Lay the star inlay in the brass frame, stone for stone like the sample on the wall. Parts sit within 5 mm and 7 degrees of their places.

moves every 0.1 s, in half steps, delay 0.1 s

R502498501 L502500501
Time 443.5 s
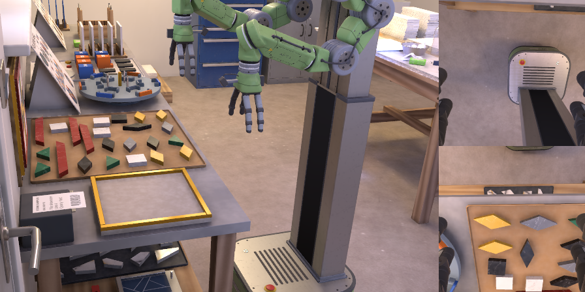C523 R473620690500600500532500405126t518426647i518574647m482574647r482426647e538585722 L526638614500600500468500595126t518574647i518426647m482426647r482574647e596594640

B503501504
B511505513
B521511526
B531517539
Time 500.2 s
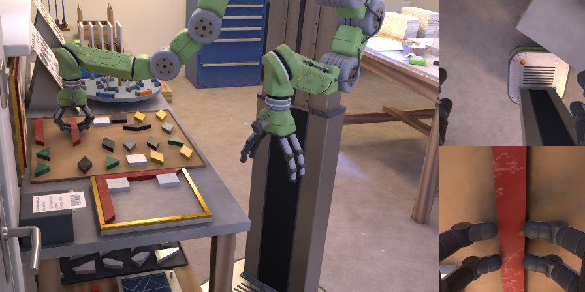C523 R387669653500600500405500469022t518480631i518518631m482518631r482483631e464607650 L539638535500600500425500566126t518574647i518426647m482426647r482574647e586593593

Rt500504498m500494497r500505497
Rm500494497
Ri500494497m500493497r500506497
Rt500503499i500493497m500492497r500507497
Ri500492496m500491496r500508496
R502490501t500504498i500491496r500509496
R504480499t500505498i500490495m500490495r500510495
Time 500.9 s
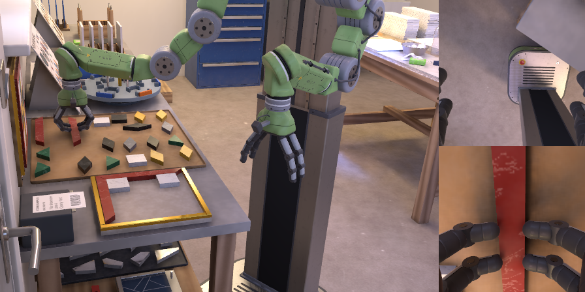C523 R387669653500600500405500469020t518482630i518518630m482518631r482482631e464607650 L539638535500600500425500566126t518574647i518426647m482426647r482574647e586593593

R503460497t500506497m500489495r500511494
R508450492500498500500i500489494m500489494r500512493
R516452475500492500500t500507496m500488494r500513493
R528468458500486500500i500488494
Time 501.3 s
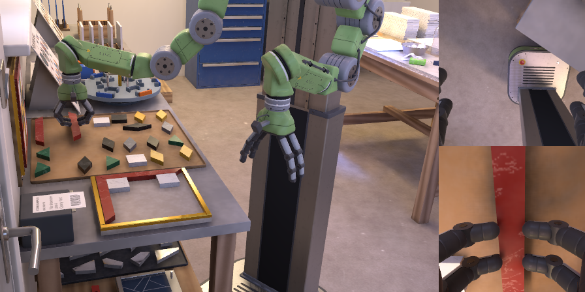C523 R387663652500600500405500468019t518482630i518517630m482518631r482482631e464606650 L539638536500600500425500566126t518574647i518426647m482426647r482574647e586593593

R540482438500480500500
R550492421500474500500
R556496411500470500500
R559498406500470500500
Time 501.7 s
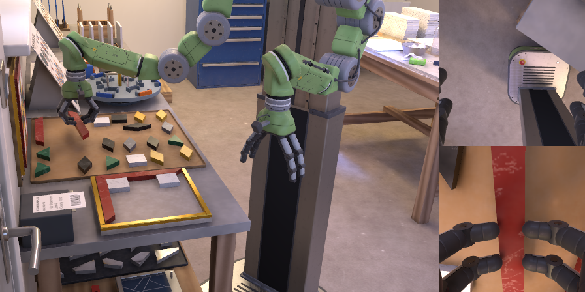C523 R395659639500600500411500455019t518482630i518517630m482518631r482482631e471608646 L539638535500600500425500566126t518574647i518426647m482426647r482574647e586593593

R561498406500470498500
R561498406500468498500
R561498406498468499500
R561498406498468500500
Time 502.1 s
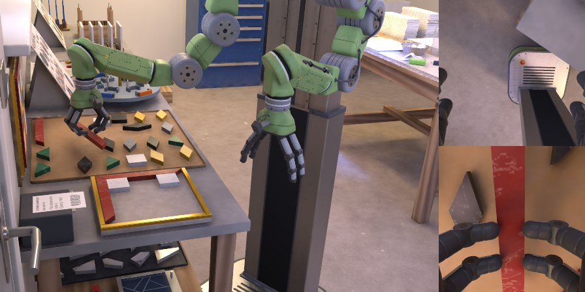C523 R407658619500600501423500436019t518482630i518517630m482518631r482482631e480610641 L539638535500600500425500566126t518574647i518426647m482426647r482574647e586593593

R561496406498468500500
R561498406500468498500
R559498406500470498500
R559498406498470500500
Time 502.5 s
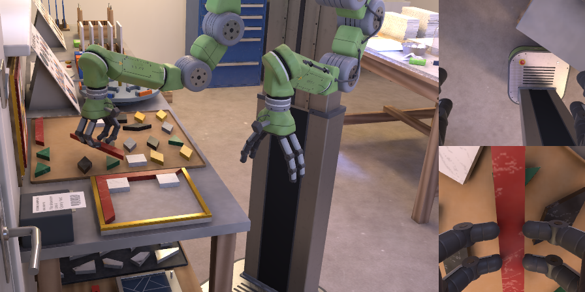C523 R421659596500600501443501418019t518482630i518517630m482518631r482482631e485611636 L539638535500600500425500566126t518574647i518426647m482426647r482574647e586593593

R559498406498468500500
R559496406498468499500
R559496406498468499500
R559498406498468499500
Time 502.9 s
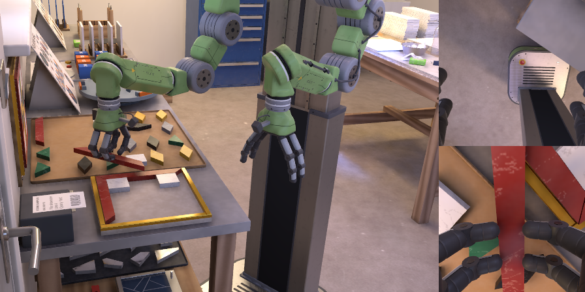C523 R432659578499600501461500408019t518482630i518517630m482518631r482482631e487611631 L539638535500600500425500566126t518574647i518426647m482426647r482574647e586593593

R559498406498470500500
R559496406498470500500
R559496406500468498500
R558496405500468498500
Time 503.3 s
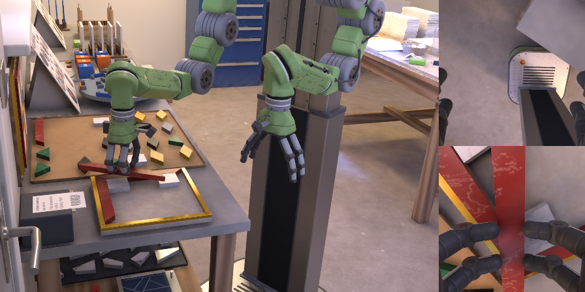C523 R445659558499600500483500401019t518482630i518517630m482518631r482482631e487609622 L539638535500600500425500566126t518574647i518426647m482426647r482574647e586593593

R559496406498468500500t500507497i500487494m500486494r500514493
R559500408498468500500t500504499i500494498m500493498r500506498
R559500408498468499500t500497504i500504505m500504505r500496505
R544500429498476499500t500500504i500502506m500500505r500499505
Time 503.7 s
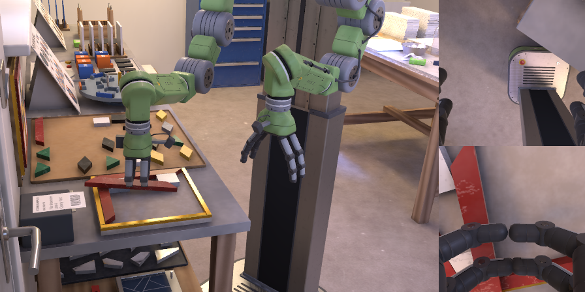C523 R457659538499600501507501400000t518490626i518505625m482506626r482494625e487604608 L539638535500600500425500566126t518574647i518426647m482426647r482574647e586593593

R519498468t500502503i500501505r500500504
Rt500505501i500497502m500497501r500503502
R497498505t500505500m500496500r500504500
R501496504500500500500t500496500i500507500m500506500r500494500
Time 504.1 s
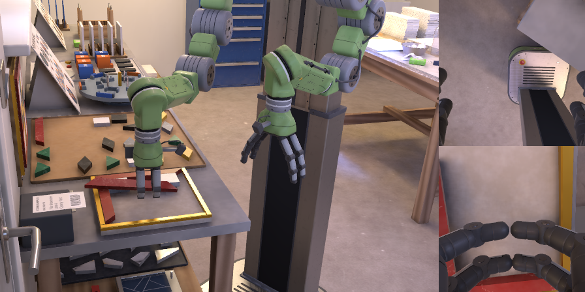C523 R463659528500600500518500402000t518491630i518507631m482507631r482493631e488600601 L539638535500600500425500566126t518574647i518426647m482426647r482574647e586593593

R500488502t500489500i500513500m500512500r500488500
R500474500t500485501i500517500m500516500r500484500
R500456502m500512500
R500442502t500494500i500507500
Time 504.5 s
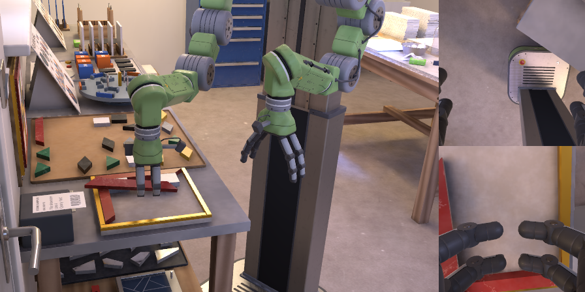C523 R463656528500600500518500402018t518482631i518517631m482516631r482484631e488600601 L539638535500600500425500566126t518574647i518426647m482426647r482574647e586593593

R500438502
R501446504500500498500
R501460504
R499476502
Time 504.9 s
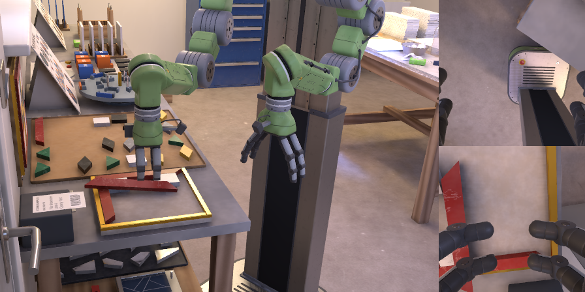C523 R463644528500600500518500402031t518476631i518523631m482523631r482477631e488597600 L539638535500600500425500566126t518574647i518426647m482426647r482574647e586593593

R500490502
hold
hold
hold
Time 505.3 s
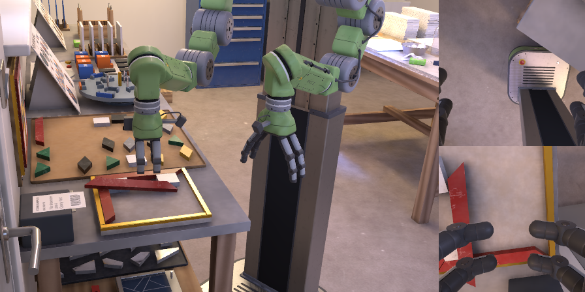C523 R463641528500600500518500402031t518476631i518523631m482523631r482477631e487596600 L539638535500600500425500566126t518574647i518426647m482426647r482574647e586593593

hold
R499498504
R497500505
hold
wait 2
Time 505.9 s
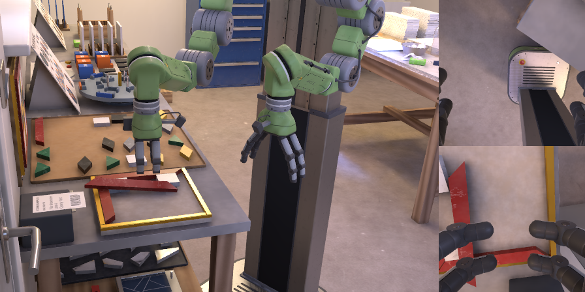C523 R463641529500600500518500402031t518476631i518523631m482523631r482477631e487596600 L539638535500600500425500566126t518574647i518426647m482426647r482574647e586593593

R498510509502500501500
R492524517507500504500
R483536529514502507500
R476542541520504507500
R466546554526504512500
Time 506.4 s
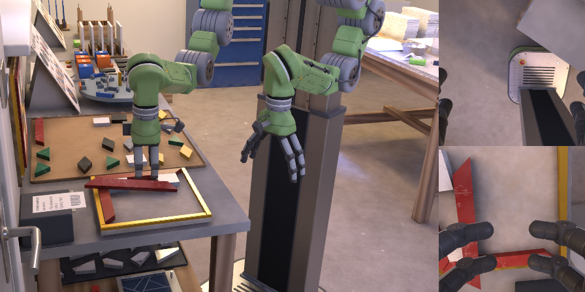C523 R461646532498600506517506402031t518476631i518523631m482523631r482477631e487597600 L539638535500600500425500566126t518574647i518426647m482426647r482574647e586593593

R462546561530504513500
R465540558530504513500
R471530547524502512500
R479520532517502508500
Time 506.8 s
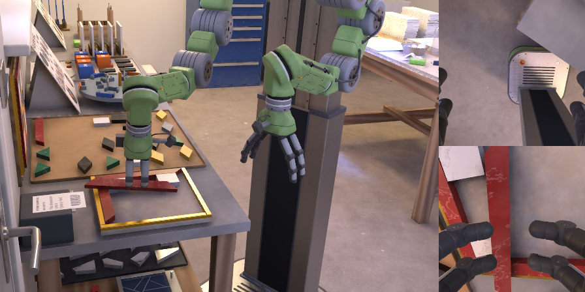C523 R453656544490596526513527405031t518476631i518523631m482523631r482477631e486597600 L539638535500600500425500566126t518574647i518426647m482426647r482574647e586593593

R487512522510502506500
R495504512
hold
R500498502500500500500
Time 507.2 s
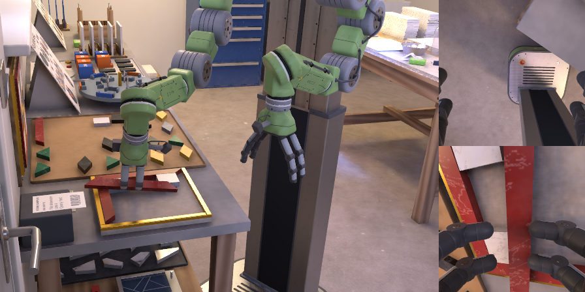C523 R450659549486593534510536407031t518476631i518523631m482523631r482477631e486597600 L539638535500600500425500566126t518574647i518426647m482426647r482574647e586593593

hold
R500500502
R502506500502500500500
R504514499
R504516499
